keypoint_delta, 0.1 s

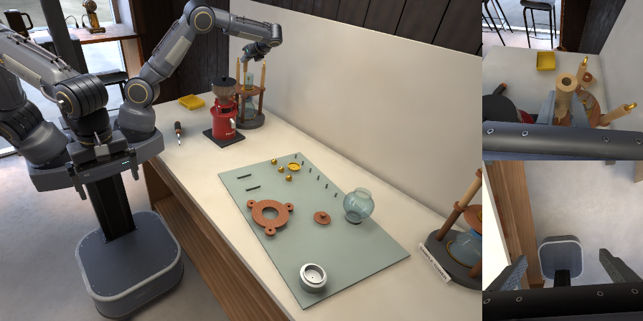R -292 463 510, 0 100 0, -80 0 -60, 110. L 37 421 1346, -46 63 62, 80 0 60, 19. Base. Camera 781, 2 60 80, 100 -4 0

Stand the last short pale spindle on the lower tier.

R500500500 L500531500484500488515500511 B500500500
